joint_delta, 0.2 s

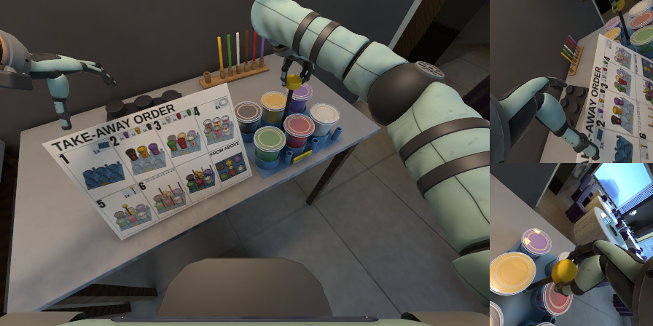R joints 89 24 -62 54 103 -145 167, 622 -139 240, 0 0 -100, 32 -95 0, 41, tips 13 10 105, 21 63 105, 5 63 105. L joints 64 102 -41 129 110 -74 59, 416 295 325, 0 -1 -100, -97 24 0, 81, tips 13 24 95, 18 -102 96, 3 -103 97. Torso joints 287. Base. Head 0 52. Camera 109 3 583, 55 0 -83, 0 -100 0

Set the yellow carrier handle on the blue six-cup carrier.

R499498501497496503495485t502512499i499495499m500494499 L500499500499500500499500t500500500i500500500m500500500 B500500500
